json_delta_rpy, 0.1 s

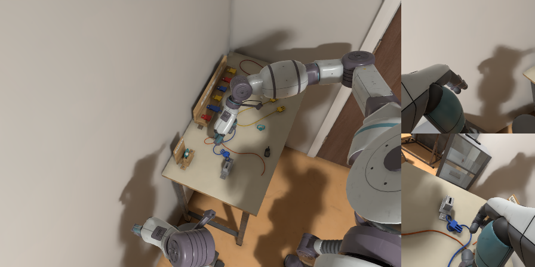R 597 -300 829, 2 -1 -100, 27 96 -1, 22, tips 24 29 133, 25 88 135, 9 54 92. L 551 241 1130, 0 0 -100, -100 0 0, 119, tips 21 14 152, 30 -130 154, 6 -130 154. Base. Camera 314 372 2130, 26 -43 -87, -90 -44 -5

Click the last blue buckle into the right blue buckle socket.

{"right": {"position": {"x": -4.7, "y": 12.0, "z": -5.2}, "rotation": {"roll": 0.0, "pitch": 0.1, "yaw": -1.6}}}
